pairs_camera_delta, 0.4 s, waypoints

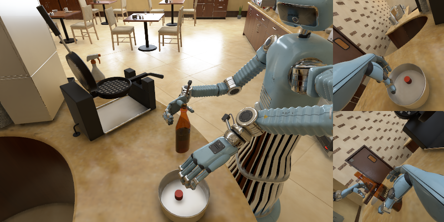R 74 18 926, 50 50 -70, -87 32 -39, 103, tips 16 29 126, 25 148 127, 6 148 127, -11 149 122, -28 151 106. L 103 212 629, 2 80 60, 91 -26 31, 59, tips 16 -51 128, 25 -127 128, 7 -127 128, -11 -128 122, -28 -130 107. Camera 704, -3 -80 -60

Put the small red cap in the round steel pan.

R: position x=-1 y=+0 z=+1 rotation rx=+0.1 ry=+0.1 rz=+0.0 grip=+1 thumb thumb_x=+0 thumb_y=-1 thumb_z=+0 index index_x=+0 index_y=+1 index_z=+0 middle middle_x=+0 middle_y=+1 middle_z=+0 ring ring_x=+0 ring_y=+0 ring_z=+0 little little_x=+0 little_y=+0 little_z=+0 | L: position x=+2 y=-1 z=-1 rotation rx=+0.1 ry=+0.2 rz=-0.2 grip=+1 thumb thumb_x=+0 thumb_y=+1 thumb_z=+0 index index_x=+0 index_y=+0 index_z=+0 middle middle_x=+0 middle_y=+0 middle_z=+0 ring ring_x=+0 ring_y=+0 ring_z=+0 little little_x=+0 little_y=+0 little_z=+0
